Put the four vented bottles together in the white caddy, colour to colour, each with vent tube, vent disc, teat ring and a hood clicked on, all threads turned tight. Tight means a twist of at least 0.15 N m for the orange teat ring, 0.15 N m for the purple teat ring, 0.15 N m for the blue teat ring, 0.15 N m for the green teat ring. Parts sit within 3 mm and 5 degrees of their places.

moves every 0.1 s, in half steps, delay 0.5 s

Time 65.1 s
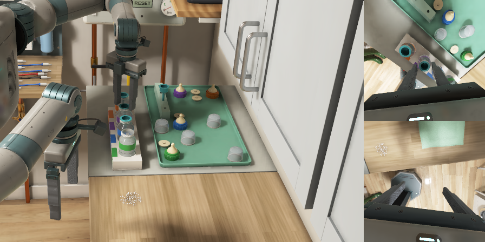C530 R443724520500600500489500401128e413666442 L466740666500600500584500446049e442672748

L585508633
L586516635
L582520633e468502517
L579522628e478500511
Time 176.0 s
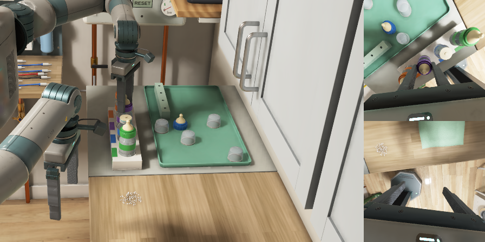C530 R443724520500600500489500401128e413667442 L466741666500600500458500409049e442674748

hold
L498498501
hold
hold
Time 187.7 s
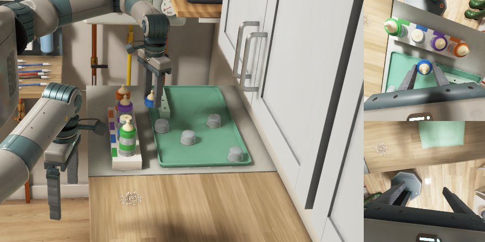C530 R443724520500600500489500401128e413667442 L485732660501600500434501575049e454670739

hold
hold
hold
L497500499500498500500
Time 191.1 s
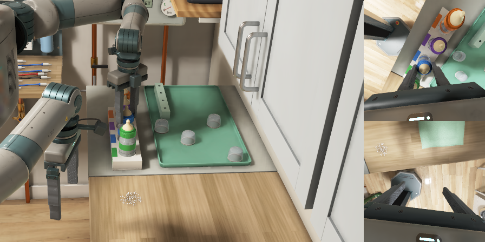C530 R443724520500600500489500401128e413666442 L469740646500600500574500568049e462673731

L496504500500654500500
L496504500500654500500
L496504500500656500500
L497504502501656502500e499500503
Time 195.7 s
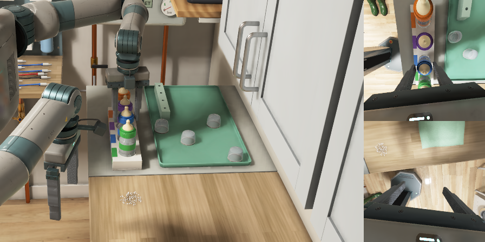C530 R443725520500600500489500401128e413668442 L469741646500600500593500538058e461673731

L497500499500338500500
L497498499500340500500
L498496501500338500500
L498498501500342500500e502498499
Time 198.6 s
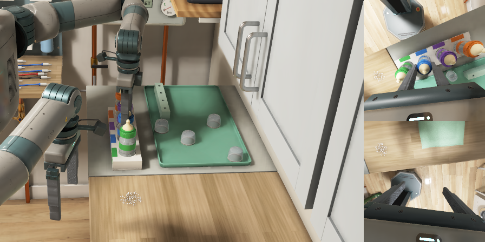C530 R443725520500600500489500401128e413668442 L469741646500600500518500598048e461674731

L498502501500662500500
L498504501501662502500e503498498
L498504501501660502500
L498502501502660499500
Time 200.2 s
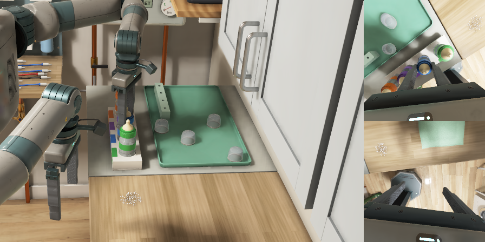C530 R443724520500600500489500401128e413668442 L469741646500600500459500409048e461674731

hold
hold
L498498501
hold
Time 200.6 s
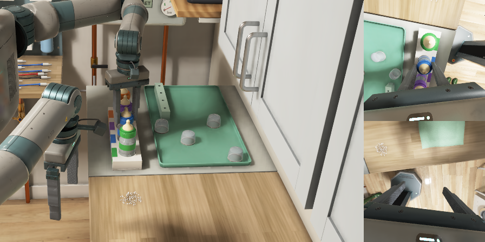C530 R443724520500600500489500401128e413668442 L469741646500600500408500460048e461674731

hold
hold
hold
L498498501500500500510
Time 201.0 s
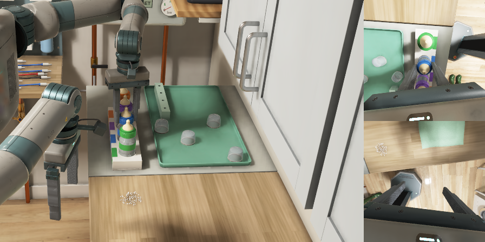C530 R443725520500600500489500401128e413668442 L469741646500600500407500464048e461674731

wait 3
L498500501502474499500
L498500501502428499500
L497500499500384500500
L497498499500356500500e502498499
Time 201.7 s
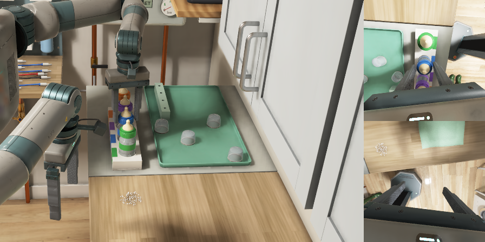C530 R443724520500600500489500401128e413668442 L469741646500600500407500464058e461674731

L498498501500344500500
L498498501500338500500
L498498501500336500500
L498500501499336498500e500500500
L498500501500336500500
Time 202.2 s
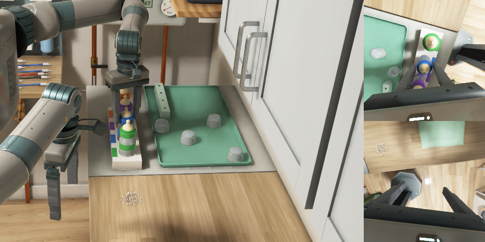C530 R443724520500600500489500401128e413668442 L469741646500600500420500440058e461674731

L496500500500336500500
L497498499500336500500
L497498499500336500500e502498499
L498498501499336498500
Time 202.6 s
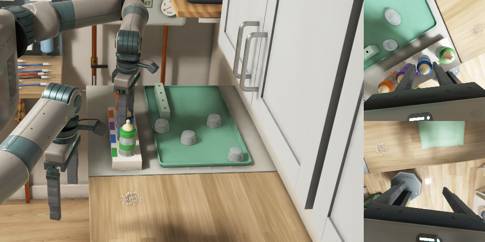C530 R443724520500600500489500401128e413668442 L469741646500600500490500401058e461674731

L498498501499336498500
L498498501499336498500
L498498501500336500500e502500499
L498500501500362500500
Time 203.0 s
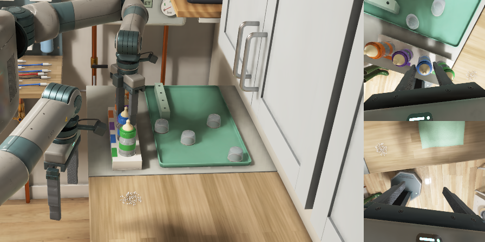C530 R443724520500600500489500401128e413668442 L469741646500600500576500435058e462675731

L498500501500408500500
hold
hold
L497498499500494500500
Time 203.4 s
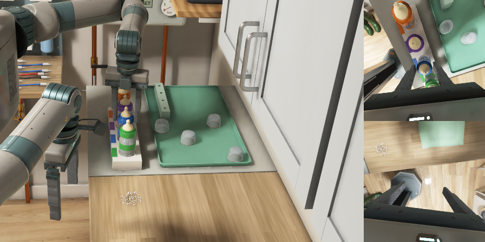C530 R443724520500600500489500401128e413668442 L469741646500600500599500516058e461675731

hold
hold
L498498501
hold
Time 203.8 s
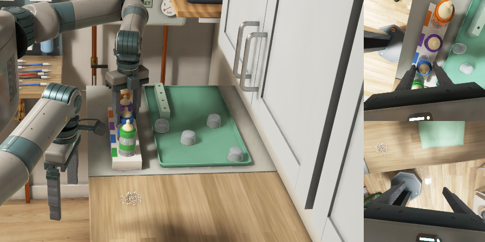C530 R443724520500600500489500401128e413668442 L469741647500600500579500561058e461674731

hold
L498498504
hold
hold
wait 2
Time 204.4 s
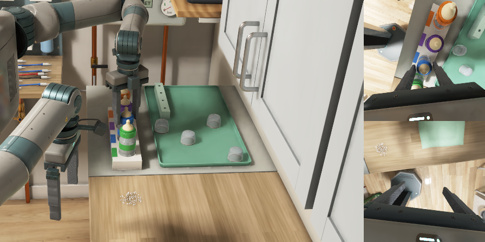C530 R443724520500600500489500401128e413668442 L469741646500600500578500562058e462674731

L497498499500500500460
L497498499500500500460
L498498501500500500460
L498498501500500500490
L497500502500524500490
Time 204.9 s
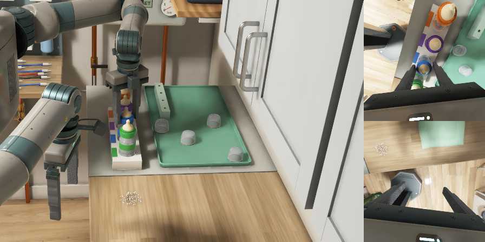C530 R443724520500600500489500401128e413668442 L469741647500600500578500562058e461674731

L496504500500564500490
L496508500500606500500
L493512500500632500500e499508503
L493514500498644501500e497508502
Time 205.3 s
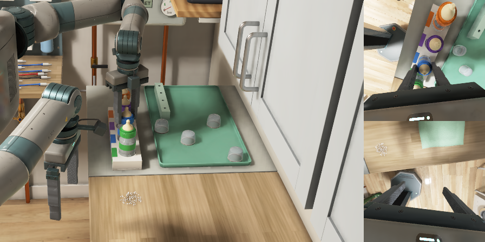C530 R443725520500600500489500401128e413668442 L469741647500600500578500562049e461674731

L491518501499648503500e498504501
L491520501499640503500
L491520501499624503500
L491520501502606503500
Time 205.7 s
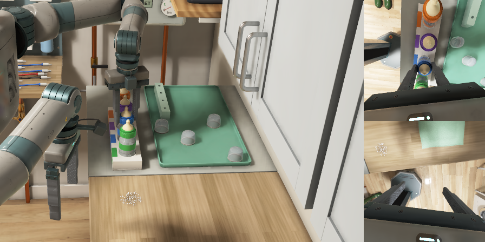C530 R443724520500600500489500401128e413668442 L469741647501600501594499534049e461675731

L491520501502594503500
L492518502502590503500
L492518502501588502500e500508500
L490518503499588503500e499502498
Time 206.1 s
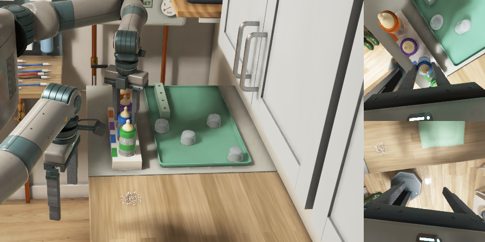C530 R443725520500600500489500401128e413668442 L469742647502600500589498454049e461674731

L490518503501588502500
L490518503502588503500
L490518503502588503500
L490518503502588503500
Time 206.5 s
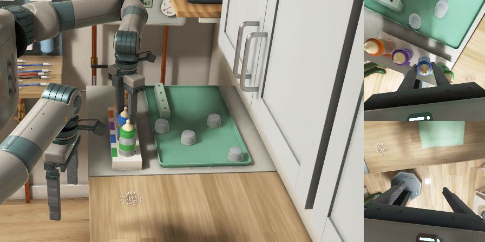C530 R443725520500600500489500401128e413668442 L469742647501600500561499421049e461675731

L499498503500492500500
L499496503
hold
hold
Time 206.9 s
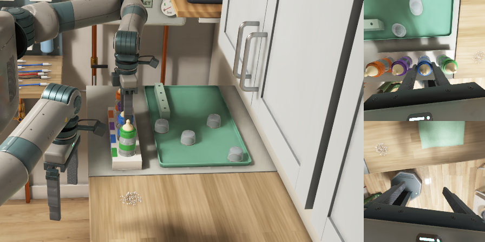C530 R443725520500600500489500401128e413668442 L469742646502600500520499402049e461674731

hold
hold
hold
L498498501499500498513
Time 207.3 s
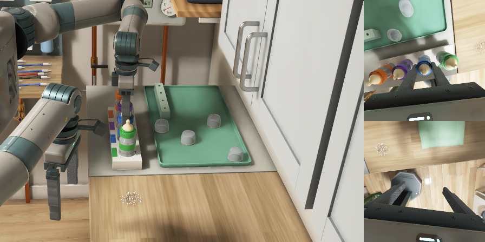C530 R443725520500600500489500401128e413668442 L469742647501600500512500401048e461675731

hold
hold
L498498501500500500500
L498496501
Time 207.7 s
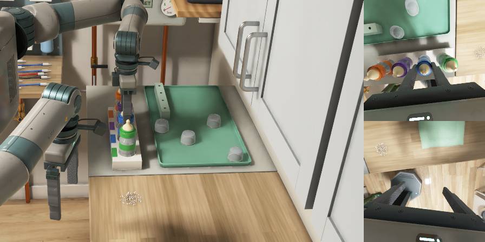C530 R443724520500600500489500401128e413668442 L469742647501600500518500402048e461675731

L498476501
L498452501499500503500e501470497
L511440507e495460503
L526440517
L557462536
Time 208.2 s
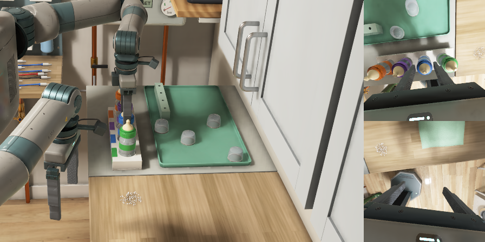C530 R443724520500600500489500401128e413668442 L469742647502600500518499402061e461675731

L583480553
L606504567
L617518574
L622530576
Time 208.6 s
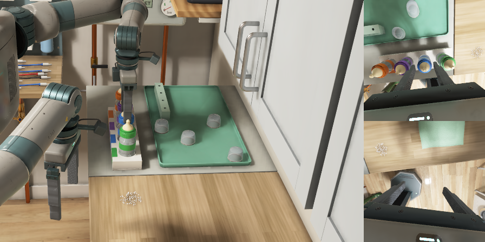C530 R443724520500600500489500401128e413668442 L469737647501600500518499402061e461671732

L623536578
L623540578e498514501
L623542578
L623542578
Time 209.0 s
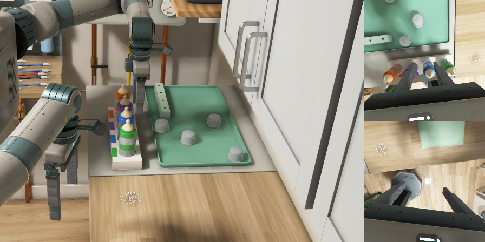C530 R443724520500600500489500401128e413668442 L482733654500600499518499402061e456670736

L622542576
L624542575
L622540576
L621536574
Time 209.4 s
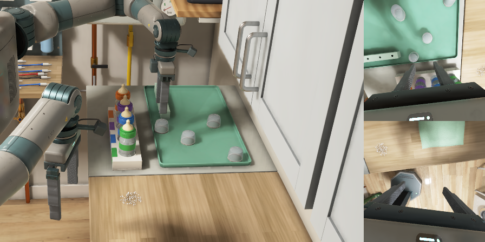C530 R443724520500600500489500401128e413668442 L499737664499600499518499402061e455673738

L617532570
L604526564
L589518554
L562512537
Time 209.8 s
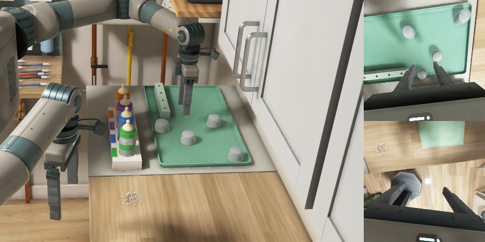C530 R443724520500600500489500401128e413668442 L518744676499600499518499402061e457675736

hold
L514502508
hold
hold
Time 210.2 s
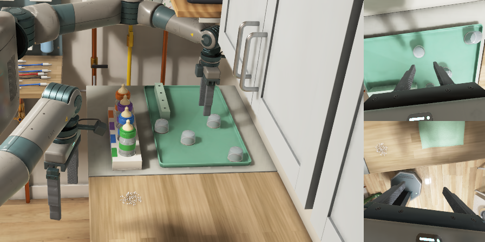C530 R443724520500600500489500401128e413668442 L538749688499600499519499402061e463678728

hold
hold
hold
hold
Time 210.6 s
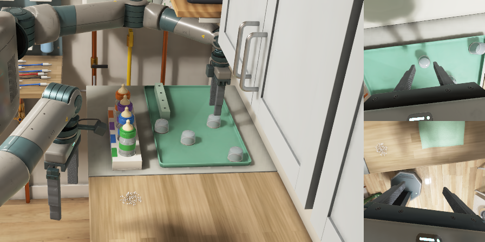C530 R443724520500600500489500401128e413668442 L544751691500600499519499402061e465679726

L498498497
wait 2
L499528498e505506490
L499558498
L499580498
L499580498
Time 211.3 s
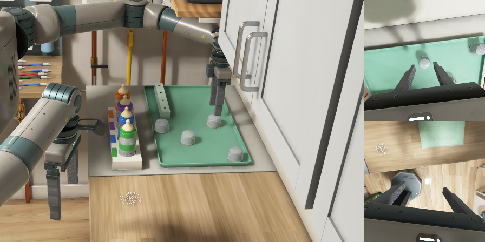C530 R443724520500600500489500401128e413668442 L544751691500600499519499402061e465679726

L499556498
L497530499
hold
hold
